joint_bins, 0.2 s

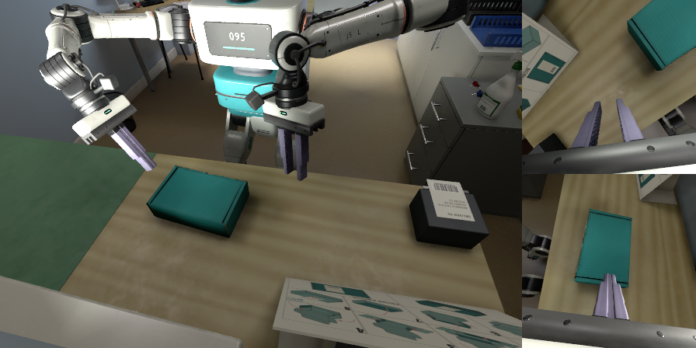R joints 108 44 -104 91 -59 64 -49, 526 -119 883, 9 49 -87, 100 -3 9, 0. L joints 128 47 -118 113 100 -82 31, 458 246 889, 20 13 -97, -46 -87 -21, 30. Torso joints 220. Base. Camera 859 323 1335, -62 -25 -74, -31 95 -6

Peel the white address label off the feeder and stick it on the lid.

110 109 138 79 153 143 99 0 144 175 119 156 109 121 83 60 128 128 128 128
